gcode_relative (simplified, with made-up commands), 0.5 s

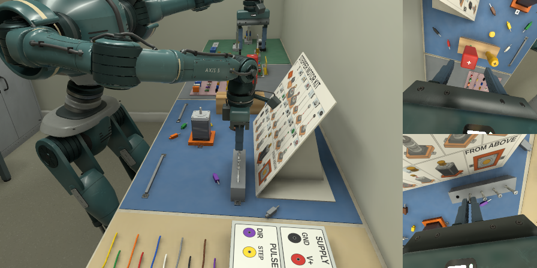R 519 -46 94, 0 -2 -100, 26 -96 1, 8. L 439 375 263, 1 0 -100, -95 -30 -1, 70. Base. Camera 713 -721 516, -36 80 -48, 92 39 -5

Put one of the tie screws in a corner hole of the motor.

T1 G91 G1 X-6.0 Y7.5 Z66.0 A0.0 B0.0 C0.0 S0.0
